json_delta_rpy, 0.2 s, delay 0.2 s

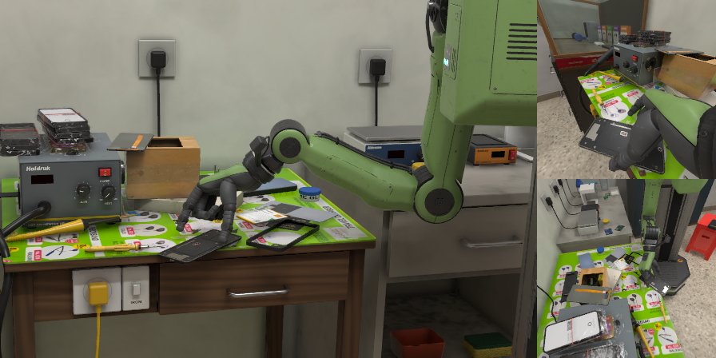R 511 -167 31, 30 39 -87, 79 -61 0, 57, tips 15 -2 125, 15 97 126, 6 43 74, -10 40 66. Camera 461 1363 527, -4 -97 -25, -100 3 3

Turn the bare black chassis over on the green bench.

{"arm": {"position": {"x": 0.0, "y": 1.4, "z": 0.5}, "rotation": {"roll": -0.7, "pitch": -1.1, "yaw": 1.0}, "grip": 0.73, "thumb": {"thumb_x": 0.0, "thumb_y": 3.0, "thumb_z": 1.0}, "index": {"index_x": 0.0, "index_y": -3.1, "index_z": 0.7}}}
